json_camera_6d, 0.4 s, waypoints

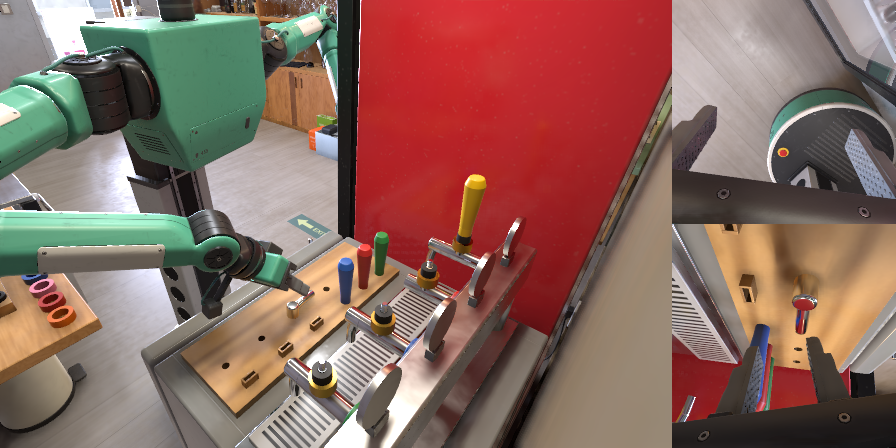R -80 119 701, 49 45 74, -80 -9 59, 38. L 57 -181 1373, 1 84 54, 2 54 -84, 110. Base. Camera 1431, -1 -84 -55
{"right": {"position": [-0.080, 0.119, 0.701], "rotation": [-0.335, 0.886, -0.319, -0.803, -0.091, 0.590], "gripper": 0.038}, "left": {"position": [0.057, -0.181, 1.373], "rotation": [1.000, -0.017, 0.009, 0.017, 0.538, -0.843], "gripper": 0.110}, "base": [0.000, 0.000, 0.000]}

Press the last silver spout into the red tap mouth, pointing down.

{"right": {"position": [-0.087, 0.142, 0.727], "rotation": [-0.498, 0.862, -0.094, -0.742, -0.367, 0.561], "gripper": 0.038}, "left": {"position": [0.057, -0.181, 1.373], "rotation": [1.000, -0.017, 0.009, 0.017, 0.538, -0.843], "gripper": 0.110}, "base": [0.000, 0.000, 0.000]}
